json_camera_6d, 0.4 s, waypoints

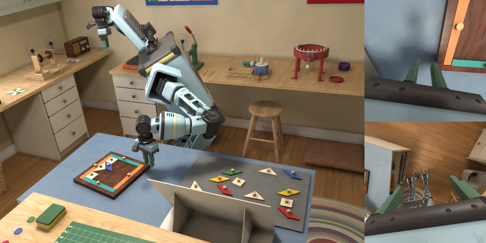R -461 -448 1983, 8 87 48, -11 -47 88, 110. L -156 195 1548, 8 87 49, -75 -27 60, 26. Base. Camera 971, -8 -87 -48
{"right": {"position": [-0.461, -0.448, 1.983], "rotation": [-0.990, 0.125, -0.060, -0.113, -0.471, 0.875], "gripper": 0.110}, "left": {"position": [-0.156, 0.195, 1.548], "rotation": [-0.655, 0.411, -0.634, -0.752, -0.271, 0.601], "gripper": 0.026}, "base": [0.000, 0.000, 0.000]}

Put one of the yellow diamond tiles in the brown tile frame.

{"right": {"position": [-0.461, -0.449, 1.983], "rotation": [-0.990, 0.125, -0.061, -0.113, -0.471, 0.875], "gripper": 0.110}, "left": {"position": [-0.009, 0.205, 1.507], "rotation": [-0.814, 0.341, -0.470, -0.575, -0.353, 0.738], "gripper": 0.026}, "base": [0.000, 0.000, 0.000]}
